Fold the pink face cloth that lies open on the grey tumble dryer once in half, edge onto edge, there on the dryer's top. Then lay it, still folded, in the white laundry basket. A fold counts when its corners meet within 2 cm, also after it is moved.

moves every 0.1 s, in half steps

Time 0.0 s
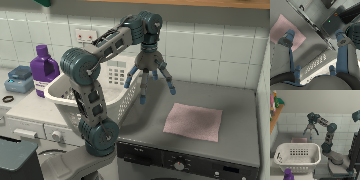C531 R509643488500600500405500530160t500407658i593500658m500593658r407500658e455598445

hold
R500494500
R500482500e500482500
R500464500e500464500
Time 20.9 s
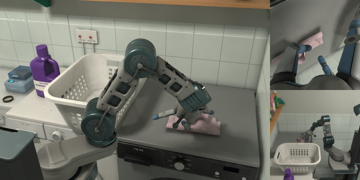C531 R545686499493577564491436576036t500472658i624500638m500527657r376500638e501592444

hold
hold
R498506504488510501500t500501500
R493514507477520502500t500504498i499500501m500495498r502500501
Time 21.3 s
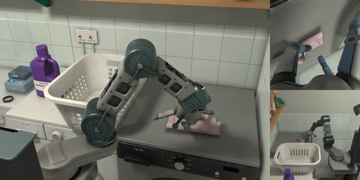C531 R545687499494578562493438578036t500472658i624500638m500527657r376500638e500591445

R488516514473524500500t500502500i501500500m500498500r501500500
R491516511473524500500t500505498i499500502m500493497r502500501
R494516509471524501500t500509497i494500505m500487495r503500503
R491518511471524501500t500501500i499500500m500498500r499500500
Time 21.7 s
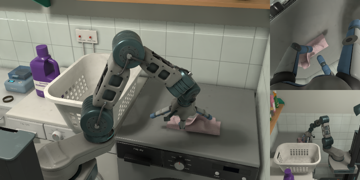C531 R544690500502588548506452587027t500477656i623500639m500523656r378500639e490588454

R491518511471524501500t500503499i498500502m500495498r501500501
R494516512472522498500t500494503i504500497m500508504r498500498
R494516512472522498500t500496502
R491518511473522500500r498500498
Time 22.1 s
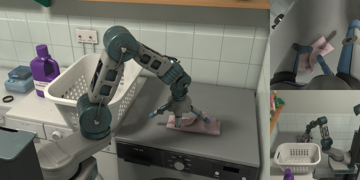C531 R542694502509596526524473593026t500476657i623500639m500522656r377500639e484587464

R494520509480518499500
R497524507488510501500
R500526503
R500524503
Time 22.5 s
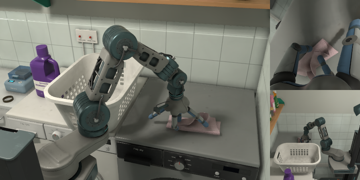C531 R541699504510598515532482593030t500475658i624500638m500525657r376500638e485589470

R500514503499500498500
hold
hold
hold
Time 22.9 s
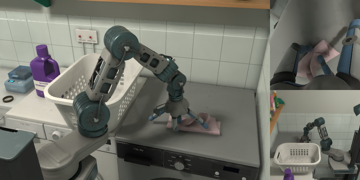C531 R541701504511598515532482593030t500475658i624500638m500524657r376500638e485590471

R498502497504500499500t500505500m500496500
R498502494506500498500
R499500491508500497500t500505500m500495500
R499500491510500498500t500505500m500495500
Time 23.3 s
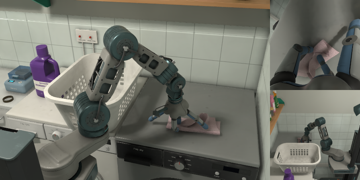C531 R541701503512597518532478592022t500480658i624500638m500522657r376500638e485589469

R497502492512498496500m500495500
R497502492512498496500t500504498m500494497r501500501
R498500494508500497500t500509495i497500503m500486493r503500503
R500500497t500512494i493500506m500482491r506500505
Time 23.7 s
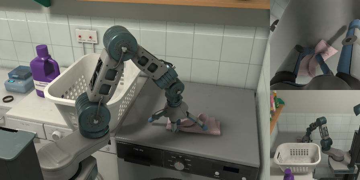C531 R541701502515595526530470591011t500486656i624500639m500515656r377500639e485588465

Ri493500506r507500505
Ri493500506r507500505
Rt500505498i493500505m500490495r507500505
Rt500504498i493500505m500492495r507500505
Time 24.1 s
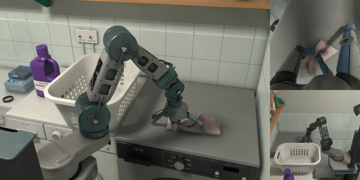C531 R541701502515595526530470591004t500489655i615500646m500512655r385500645e485588465

Rt500503499i493500505m500493497r506500504
R498500501498500501500t500502499i493500505m500495497r507500504
R502498506494500502500i493500504m500496498r506500504
R504496512488500504500t500501500i497500502m500497499
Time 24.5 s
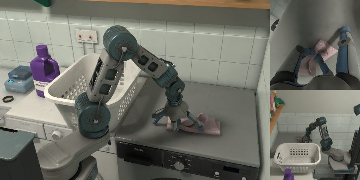C531 R541701502514596524531472591005t500488655i607500651m500512655r393500650e485588466

R505492514483500507500i500500499r503500502
R504492512480502507500t500501500i499500500m500498499r503500502
R503494508488502504500t500501500i500500499
Rt500500501m500499500r499500500
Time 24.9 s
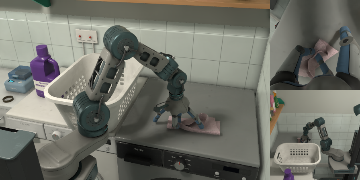C531 R541700504510599513532484593006t500488656i605500652m500513655r396500652e485590471

Ri504500497m500501501r495500497
Rt500499500i507500496r492500495
Ri508500495r491500494
Ri507500496r492500495
